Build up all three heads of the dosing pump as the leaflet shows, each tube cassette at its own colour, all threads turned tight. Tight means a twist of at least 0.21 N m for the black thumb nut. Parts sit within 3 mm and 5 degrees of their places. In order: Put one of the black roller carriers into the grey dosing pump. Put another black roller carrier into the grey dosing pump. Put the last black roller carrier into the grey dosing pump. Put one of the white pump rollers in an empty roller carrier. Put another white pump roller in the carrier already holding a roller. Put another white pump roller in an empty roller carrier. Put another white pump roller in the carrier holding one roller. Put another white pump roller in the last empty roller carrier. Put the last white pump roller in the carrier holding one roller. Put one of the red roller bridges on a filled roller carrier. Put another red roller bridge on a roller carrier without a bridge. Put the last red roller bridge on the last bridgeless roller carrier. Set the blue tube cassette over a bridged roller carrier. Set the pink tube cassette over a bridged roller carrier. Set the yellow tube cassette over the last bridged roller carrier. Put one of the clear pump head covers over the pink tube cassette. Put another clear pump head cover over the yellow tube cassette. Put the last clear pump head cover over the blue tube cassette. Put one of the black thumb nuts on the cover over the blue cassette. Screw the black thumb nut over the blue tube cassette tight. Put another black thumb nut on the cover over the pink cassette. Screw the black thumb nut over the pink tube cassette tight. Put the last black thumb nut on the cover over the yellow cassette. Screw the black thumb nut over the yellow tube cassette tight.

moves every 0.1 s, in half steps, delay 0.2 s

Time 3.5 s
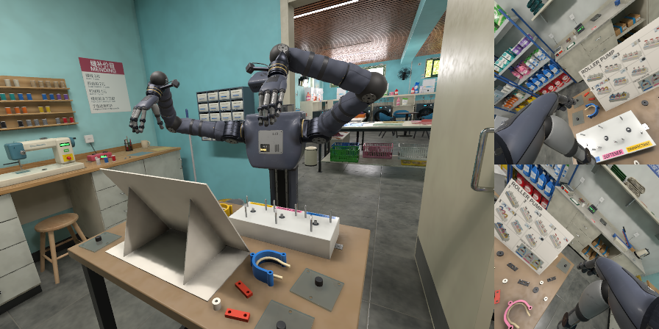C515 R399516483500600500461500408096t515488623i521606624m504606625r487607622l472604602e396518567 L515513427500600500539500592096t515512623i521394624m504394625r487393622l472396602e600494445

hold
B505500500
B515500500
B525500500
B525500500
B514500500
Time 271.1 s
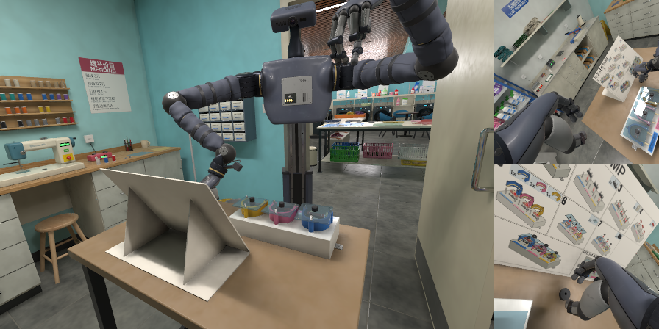C515 R457591430500600500420500440038t515520625i524573625m507573625r490540566l479539559e426494485 L555480383500600500587500549025t515473624i524433625m506434625r490460566l479461559e632481421

R500500500
R500502500
R500518500
R499536498
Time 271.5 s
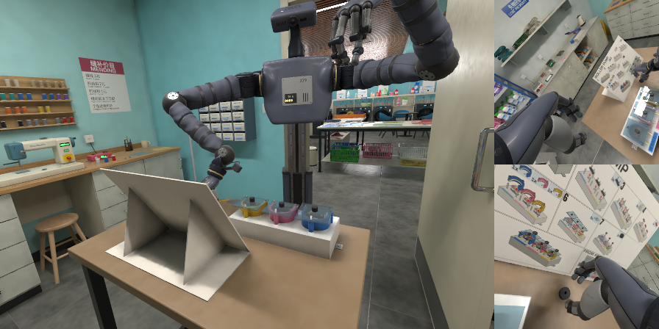C515 R457592430500600499420499439038t515520625i524573625m507573625r490540566l479539559e426495485 L555480383500600500587500549025t515473624i524433625m506434625r490460566l479461559e632481421

R500542500e514520483
R500538500500502500500
R500530500
R500520500
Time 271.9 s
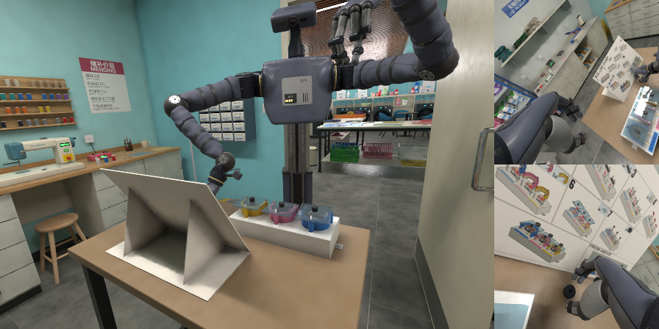C515 R457600430500600499420500440038t515520625i524573625m507573625r490540566l479539559e429499482 L555480383500600500587500549025t515473624i524433625m506434625r490460566l479461559e632481421

R500508500
R501502502
Rt500505500i500495500m500496500
Rt500506500m500495500
Ri500494500
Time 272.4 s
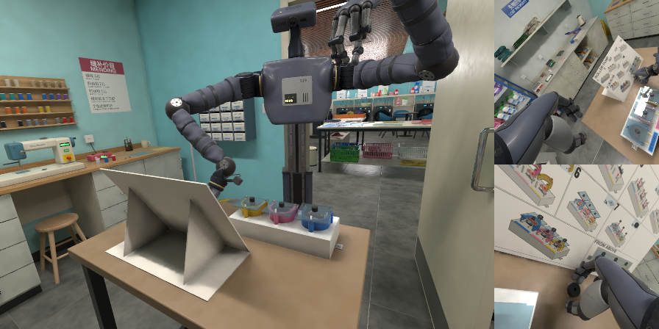C515 R457602430500600499420500440038t515520625i524573625m507573625r490540566l479539559e429500482 L555480383500600500587500549025t515473624i524433625m506434625r490460566l479461559e632481421

Rt500506500i500494500m500495500
Rt500505500i500495500m500495500
Rt500506500i500494500m500495500
Rt500506500i500494500m500495500
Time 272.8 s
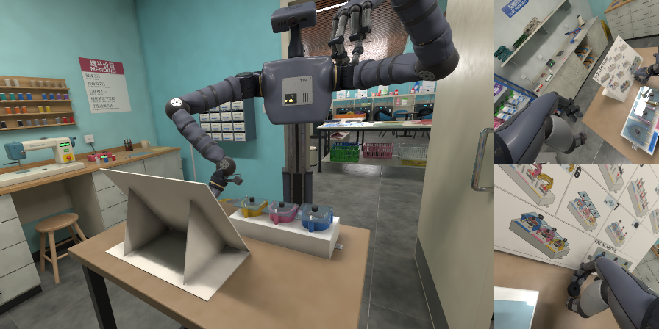C515 R457602430500600499420500440024t515526625i524565626m507566625r490540566l479539559e429500482 L555480383500600500587500549025t515473624i524433625m506434625r490460566l479461559e632481421

Rt500503499i500499500m500499500
Rt501509498i499497499m500498499r500500499
Rt501514496i498495498m499496498r500500497l501501498
R500500500t502517495i498493497m499493497
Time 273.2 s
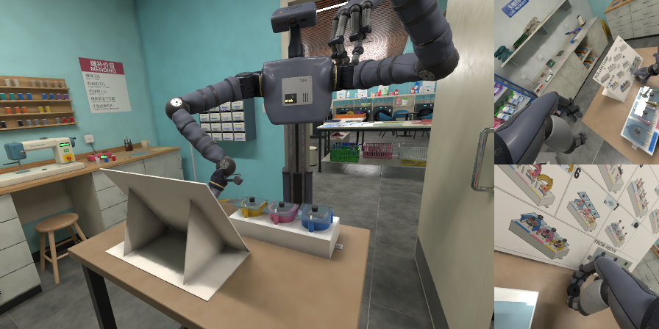C515 R457602430500600499420500440021t515527625i524563626m507565626r490540566l479539559e429500482 L555480383500600500587500549025t515473624i524433625m506434625r490460566l479461559e632481421

R500490500r500500497l501501497
R502474499500496500500t501511497i499493498m500494498r500500497
R507452496500490500500r500500497l500500498
R515436494500486500500t500511497r500500497l500500498e487464509
